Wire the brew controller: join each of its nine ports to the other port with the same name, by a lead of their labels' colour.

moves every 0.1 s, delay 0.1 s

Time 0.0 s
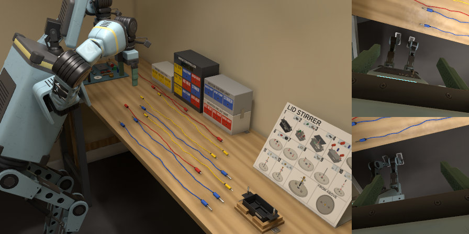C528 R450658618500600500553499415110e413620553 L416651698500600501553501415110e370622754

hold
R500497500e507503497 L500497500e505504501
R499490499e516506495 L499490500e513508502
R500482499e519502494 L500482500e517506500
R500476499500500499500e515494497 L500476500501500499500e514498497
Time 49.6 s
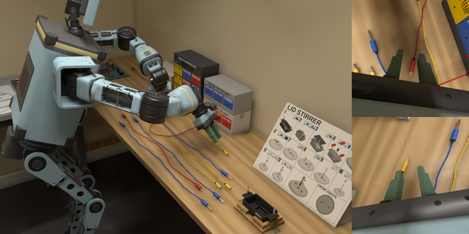C528 R543726615553579470449501414028e477662566 L476726723497579561600499506028e434653747

R504504463500519501500 L479505503501482501500e498498503
R504506464500519501500 L479506502500482500500e499497503
R505506464499519500500 L479506503500482500500e499498504
R505507463499518500500 L479506503500483501500
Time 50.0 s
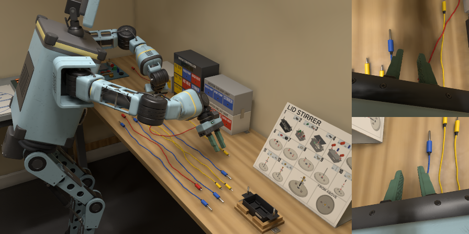C528 R544728598542579456427501432028e476663564 L467728724481579558595499532028e434652748

R505509463500515500500 L478508503500485501500
R503511468500511500500 L481511502500490501500
R503511476 L486511502500495500500
R502508486500501500500 L492509501
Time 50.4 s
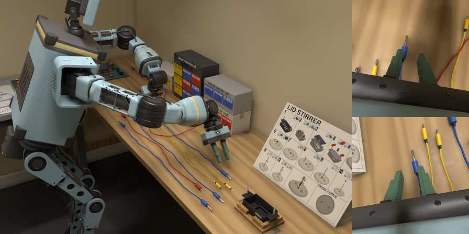C528 R546732583531579447413500450028e475664563 L458732725468579553586500552028e433654751

L497504500
R500500500
L500500500
R500500500500500500496 L500500500500500500497
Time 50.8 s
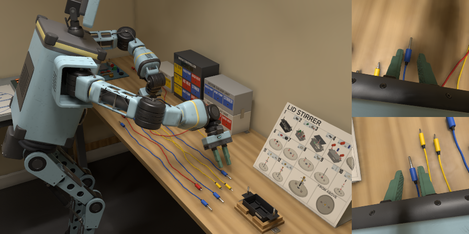C528 R547734579530579447413500451028e474665562 L455734725467579552585500553028e433655752

R500505500500499500500 L499505501
R499513500500497500500 L497513502
R498517499499496500500 L497517503
R499516499499497500500 L499516502
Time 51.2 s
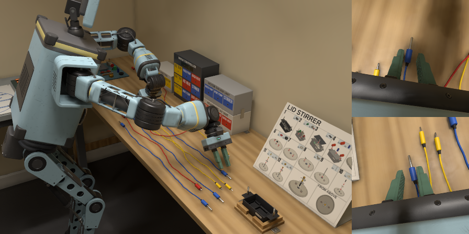C528 R546737579531579447414500449024e474666562 L455737726467579552585500553025e433657752

R500512500500498500500 L499512501
R500510501 L500509500
R500506500 L500506499
hold
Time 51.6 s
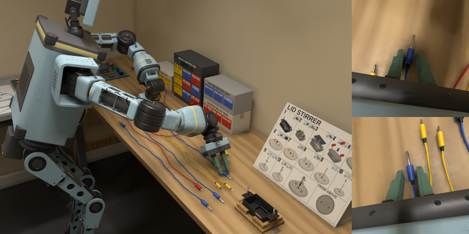C528 R546743579533579448416500447024e474668562 L454742726467579552585500553025e433660752

L500500500
R500501500500500500475 L500500500499500500475
hold
hold
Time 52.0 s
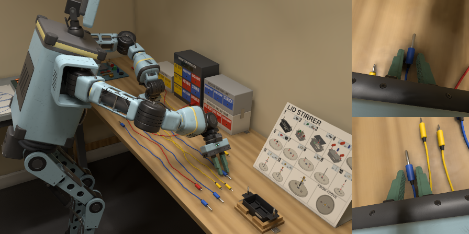C528 R546743579533579448415500447014e474668562 L454743726467579552585500553017e433661752

hold
hold
hold
R499490501500499500500 L501489498500501500500
R497477502501498501500 L501477496500502500500
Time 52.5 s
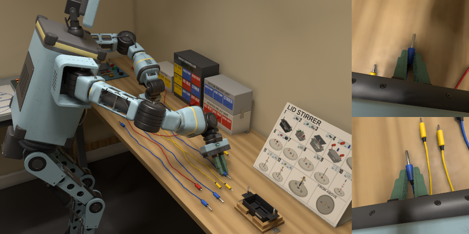C528 R546743579533579448416500446012e474668562 L454743726467579552585500553012e433661752

R495464501502496501500 L499465495499504499500
R492459500503493502500 L496459493497507499500
R487457499504490503500 L494457490495511498500
R483461497506487505500 L491462488493514497500
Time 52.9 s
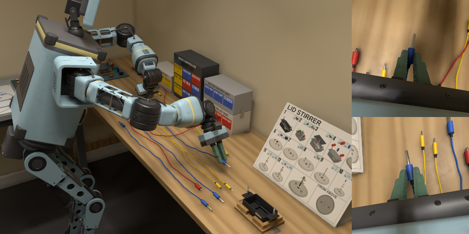C528 R543727580535581453420500439012e471663556 L454727723473581552589500545012e432651755

R481471494508486507500 L487472487491515496500
R480482492509486508500 L485482487489515496500e489482516
R480490492508486509500 L486489487488514497500
R480493492508486510500 L486493487488514498500
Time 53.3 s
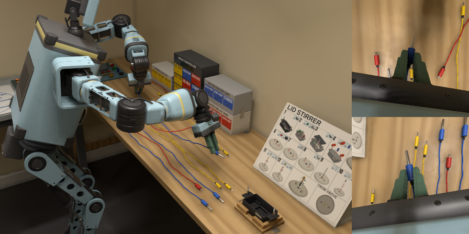C528 R535716577534589471434500424012e460657544 L448716718489589544597500524012e428641761

R480496491507486511500 L485496487488514499500
R480495491507486510500 L485496487488514499500
R480493492506486510500 L486493487487515499500
R480489493506486511500 L487489488488515500500
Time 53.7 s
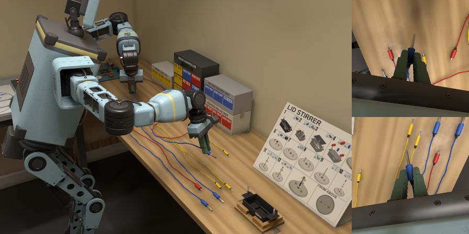C528 R526714573524596487452500412012e451656537 L442714712499596528600500503012e423640768

R483479496504486510500 L490479489489515501500
R487469500503486508500 L495469491492514501500
R498463513501488503500 L506463502497513501500
R510462528499490497500e508498505 L518463514503511500500e490478504
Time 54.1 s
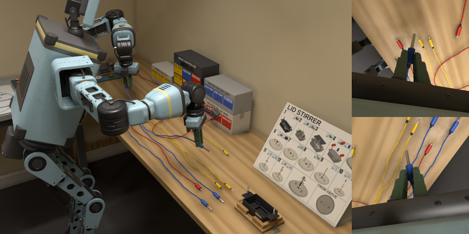C528 R520703573513599497471501404012e446654534 L439703708503599514598500480012e418638774

R519468539497491493500e525493516 L527468525507508498500e490479501
R523475544497493491500e528491521 L531475531510507497500e492484502
R525479547498493489500 L533480533511507497500e494489502
R524483548499493489500 L534483532511508496500e496491500
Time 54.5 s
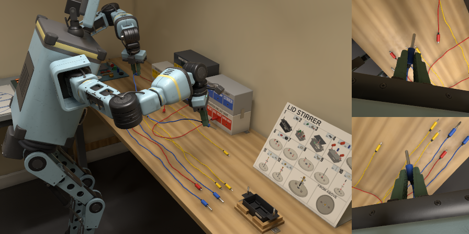C528 R528690590525597496483500401012e456651541 L450690719508597524595500468012e414630776

R521485550499491488500 L536485526511509495500e500491495
R516487552499489488500 L538487517511511495500
R509491552500486490500 L539491504510514495500
R502494551501484491500 L539495492508516495500
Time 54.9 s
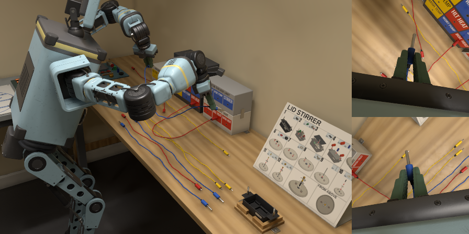C528 R536684612541591499498500400012e467649551 L466684729518591537589501454012e414626774

R495498549501482492500e510498513 L538500481506517495500
R491502546501482493500e508498511 L536505474504518496500
R493505544502482494500 L537511473504519496500
R496508544502482494500 L539518475504518495500
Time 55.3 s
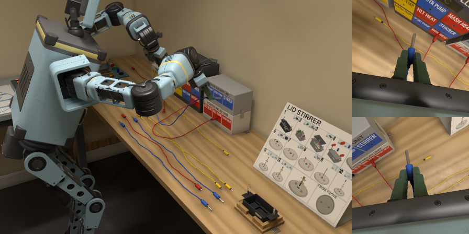C528 R534683633550586513525500403012e472648558 L483684721533586538574501433012e421626765

R501512542502484494500 L541528481504516495500
R507516538503487494500 L540537489503514495500
R511522532503490495500 L536543496503511495500
R513527526502492496500 L532545500502509495500
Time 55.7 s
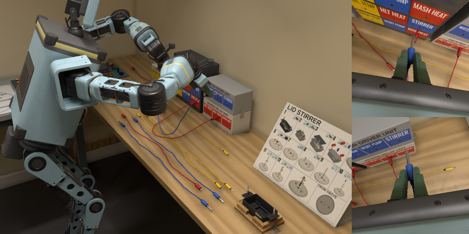C528 R536690651552581527546500411012e477651564 L500697714547582534557501418012e428634757

R514532518502495498500 L525544503
R513534512 L517540505500502499500
R511530507 L511532505
R508522505e503506507 L507523503
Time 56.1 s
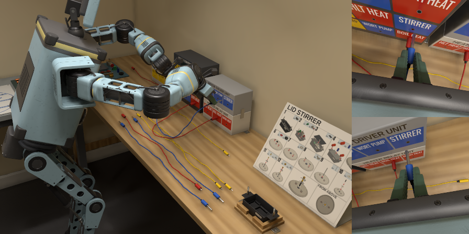C528 R541704658552579532551501414012e480658570 L510715716551579532552501415012e432646753

R503511502 L503512502
R501503500
L500500500
hold
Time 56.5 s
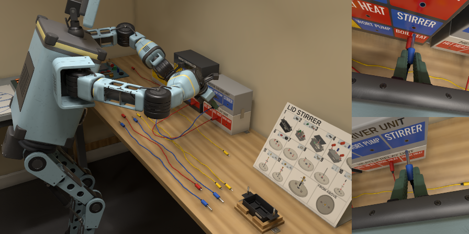C528 R543708659553579532551501414012e480659572 L511719717552579532552501415012e432650752

hold
R503500501 L500500501499500500500
R505501502500499500500 L501500503
R507501502 L502500504499501500500
R507501502 L502500503
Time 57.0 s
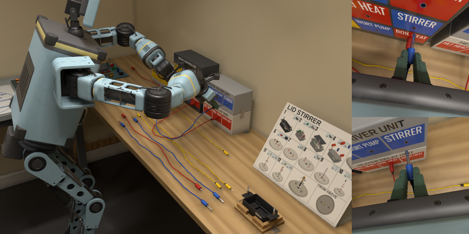C528 R544708659552579532552501414012e481659573 L511719717552580531552500414012e432650753

R507501503499500500500 L502499502
R506501503 L503500502
R506500503 L505500503
R506500503 L505500503
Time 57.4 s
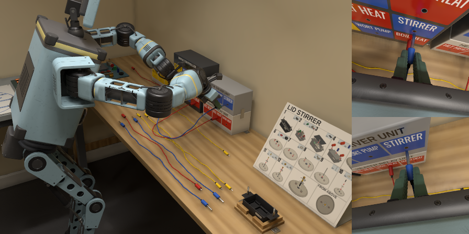C528 R547709660552579531552500415012e482660575 L512719718552580531551500414012e432650754

R506500503 L505500503
R505500503 L505500503
R503500502 L504500502
hold
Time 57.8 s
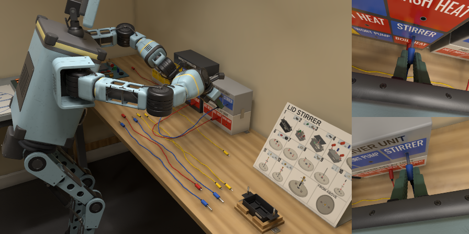C528 R549709661552579531552500414012e483660577 L514719720552580531551500414012e432651753

hold
R503500502 L503500502
R507500505 L507500505
R509500506 L509500506
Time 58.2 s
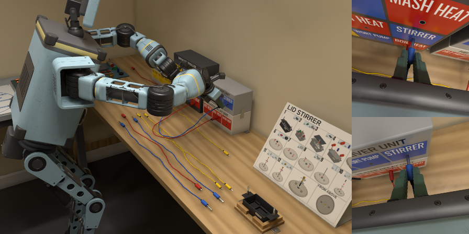C528 R550709662552579531552500414012e483660578 L515719720552580531551500414012e432651753

R511500506501499499500 L510500507
R511500506 L510501507
R512500507 L512501508
R515500509 L515501510
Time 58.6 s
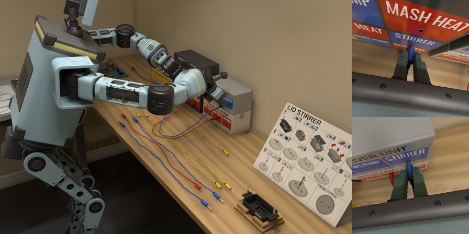C528 R552708663551580531552500415012e484660581 L517719722551580530551500414012e433652752

R516500509 L515501510500500499500
R512500507 L511501508
hold
hold
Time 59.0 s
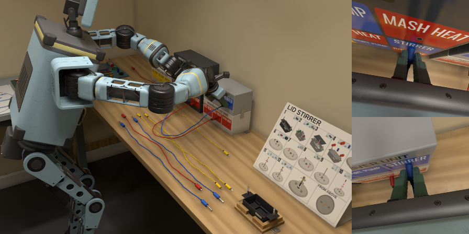C528 R554709664551580531552500415012e485660584 L519719723551581530551500414012e433653751

R504500502 L504500503
R498500499 L499500499
R497500499 L498500499
hold
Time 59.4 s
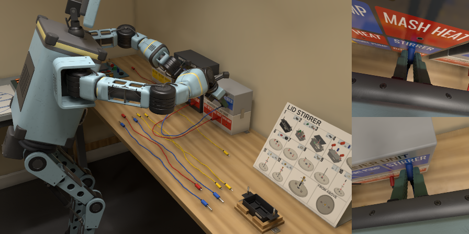C528 R554709664552579532552500415012e484660582 L519719723551580530551500414012e433652752

hold
R499499500500500500500 B500500500
L499500499
hold
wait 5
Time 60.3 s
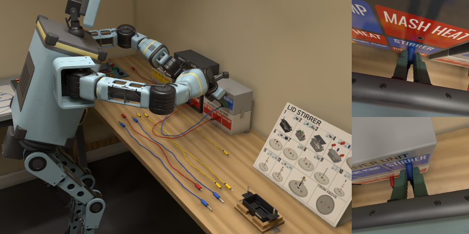C528 R554709664552579531552500415012e484660582 L519719723552580530551500414012e433652752

R499500500500500500516 L499500500500500500517
hold
hold
hold
R501500499
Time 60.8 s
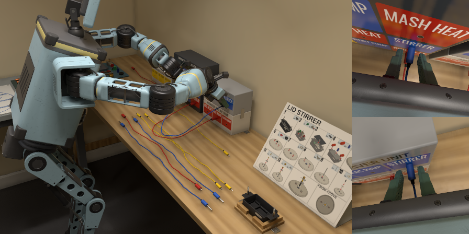C528 R554709664552579531552500415028e484660582 L519719723552580530551500414029e433652752

R497495497 L497494498
R491487494 L492486495
R486481493 L485477493
R484481494500502500500 L478470494499499500500
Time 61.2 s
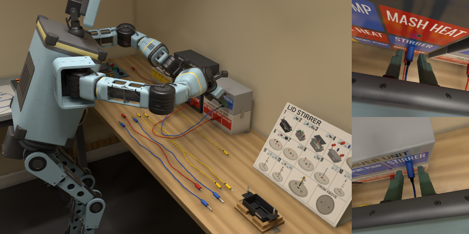C528 R552706663552579531552500415028e484659580 L518717722552580530551500414029e432650753

R482486498500506500500 L473468506499497500500
R478493504500512500500 L470472523500494500500
R476497507499516500500 L470481535500492500500
R476499509499518500500 L473488541500491500500
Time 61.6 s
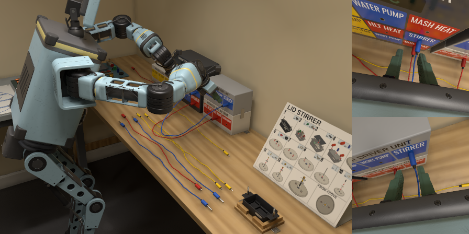C528 R544700662555579527544500410028e483657577 L507704725551580532555499416029e427640762

R477502510500519500500 L476493545501491501500
R477503510500519500500 L479496546501491501500
R477504510500519501500 L480498547500490500500
R478504510500519501500 L481499547500490500500
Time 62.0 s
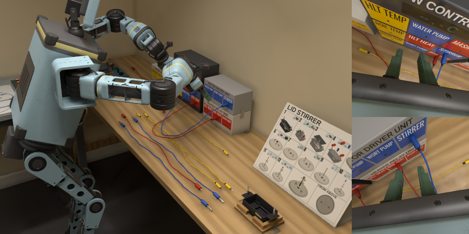C528 R534700666561579510517499402028e485657585 L496700743546580539565499424029e417637775

R478504511500519500500 L481501548500490500500e476499523
R478504511500519500500 L482502548500490500500e477499520
R477504511500519500500 L483503549500490500500e476502520
R478504511500519500500e502499533 L484502549500491500500e476502518
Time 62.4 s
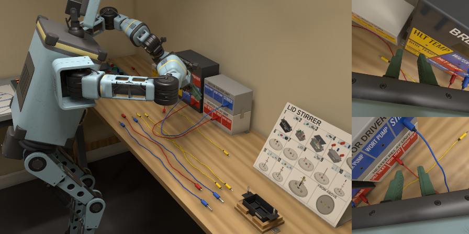C528 R524702671561579493489500401028e488658598 L488701764540580545576499435029e407637785

R478506511499519501500e500493534 L483505550501491501500
R478504511500519500500e499485533 L484503550501490500500
R478505511500519500500e497484534 L484505550500490500500
R478506511499519501500e496487533 L484508550500490500500
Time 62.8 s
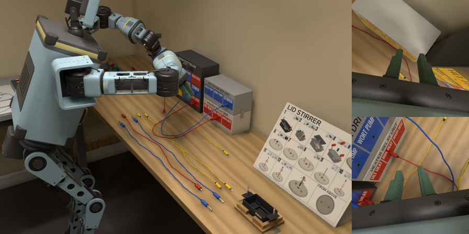C528 R515703676557579476461500408028e488655612 L481701786533579551585499447029e396638793

R478503512500519500500e494485533 L485505551501490500500
R477507512500519500500e492486533 L484508550500491500500
R478504512500519500500e490485532 L486505550500491499500
R478505512500519500500e489488531 L486507551500490500500
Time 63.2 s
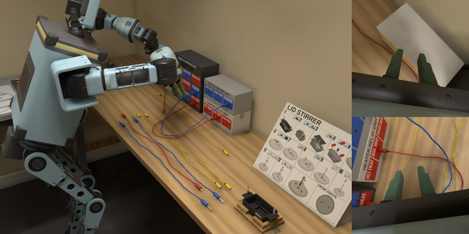C528 R505706681548578461437500423028e485649627 L474705808525579555591499459029e388641798

R478506512500519500500e488489529 L486508551501490501500
R478506512500519500500e487490529 L486508551501490500500
R479506512500516501500e487490525 L486508551500491500500
R479506511500512501500e488492521 L486508549500493500500
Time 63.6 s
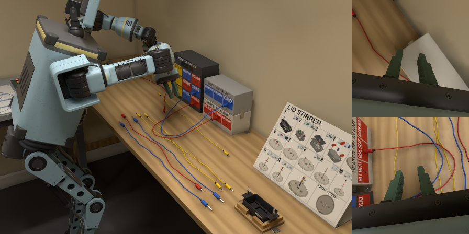C528 R496708686535578449417500444028e480644640 L468708830516579559596500474029e384644800

R482504510500508500500e489492517 L489507544501495499500
R485504508e491493513 L491506536
R490503505e494495509 L494504523
R496501502e497497505 L497501510500500500500
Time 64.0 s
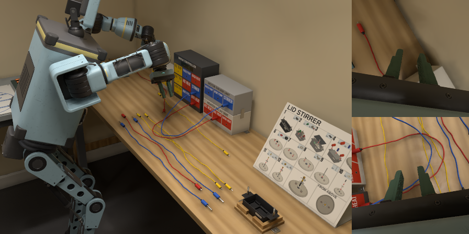C528 R488710691528578444411500455028e475641649 L463711849512579560598500481029e383647801

hold
hold
hold
hold
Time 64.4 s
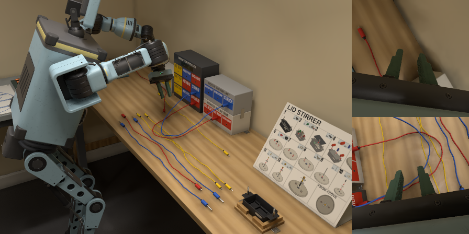C528 R487711691528578445411500455028e475640650 L462711852512579560598499481029e383648801

B501500502
R500500500 B503502513
B507506530
B511510546
